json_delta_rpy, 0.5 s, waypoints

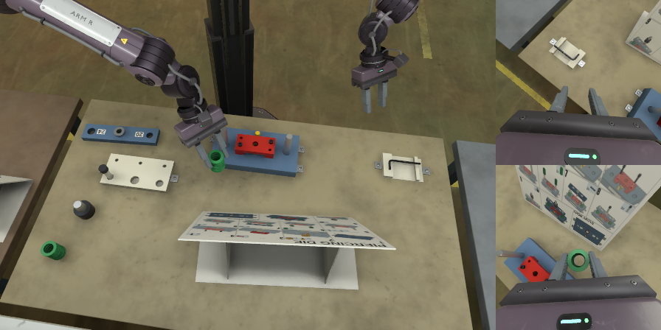R 483 -190 182, 50 18 -85, 34 -94 0, 39. L 434 280 154, 50 8 -86, 15 -99 0, 40. Base. Camera 888 -227 902, -45 13 -89, 29 96 -1

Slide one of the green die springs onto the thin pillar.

{"right": {"position": {"x": -40.1, "y": 186.3, "z": 14.7}, "rotation": {"roll": 0.0, "pitch": 0.2, "yaw": 10.5}, "grip": 0.26}, "left": {"position": {"x": 0.2, "y": 1.2, "z": -0.5}}}
